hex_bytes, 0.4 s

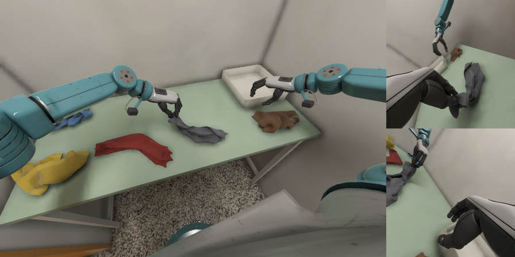R 280 387 465, -25 94 21, -72 -33 61, 45, tips 15 17 124, 21 77 125, 4 77 125. L -76 407 390, 15 99 6, -93 16 -33, 0, tips 14 -39 125, 22 -52 126, 4 -51 125. Base. Head -22 52. Camera 1305, 0 79 62, 100 0 0

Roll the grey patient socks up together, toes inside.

8317877A67717E782C8768008008008008008008008008008C463D6039888077FAFFF800800800800800800800800800800800800800800
